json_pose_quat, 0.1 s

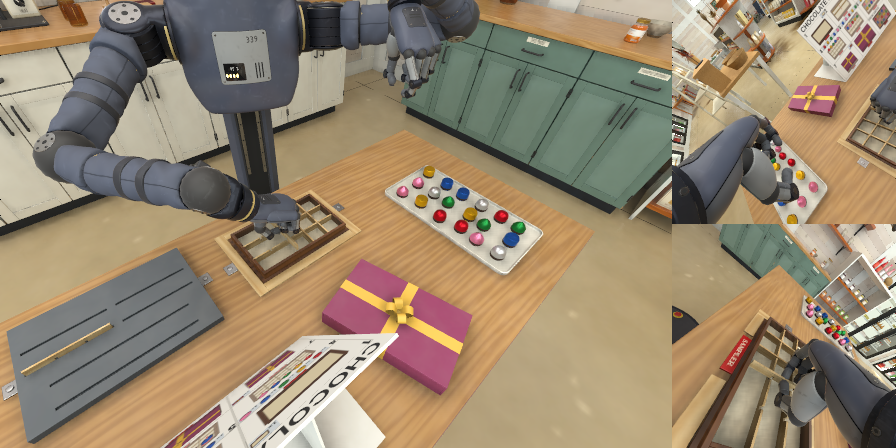R 505 -5 7, 1 12 -99, -31 94 11, 0, tips 18 38 106, 19 53 107, 7 44 67, -10 41 60, -21 41 54. L 452 246 264, 0 0 -100, -100 0 0, 22, tips 16 -21 106, 17 -73 108, 6 -44 74, -10 -40 66, -22 -39 60. Base. Camera 966 -67 515, -64 26 -72, 33 94 4
{"right": {"position": [0.505, -0.005, 0.007], "rotation": [0.014, -0.157, 0.986, 0.056], "gripper": 0.000, "thumb": [0.018, 0.038, 0.106], "index": [0.019, 0.053, 0.107], "middle": [0.007, 0.044, 0.067], "ring": [-0.010, 0.041, 0.060], "little": [-0.021, 0.041, 0.054]}, "left": {"position": [0.452, 0.246, 0.264], "rotation": [0.001, 0.707, -0.707, 0.000], "gripper": 0.022, "thumb": [0.016, -0.021, 0.106], "index": [0.017, -0.073, 0.108], "middle": [0.006, -0.044, 0.074], "ring": [-0.010, -0.040, 0.066], "little": [-0.022, -0.039, 0.060]}, "base": [0.000, 0.000, 0.000]}

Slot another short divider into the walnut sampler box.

{"right": {"position": [0.506, -0.003, 0.002], "rotation": [0.004, -0.156, 0.986, 0.057], "thumb": [0.018, 0.040, 0.105], "index": [0.019, 0.051, 0.106]}, "left": {"gripper": 0.023, "index": [0.016, -0.073, 0.108], "middle": [0.007, -0.044, 0.075], "ring": [-0.010, -0.040, 0.067], "little": [-0.021, -0.039, 0.060]}}
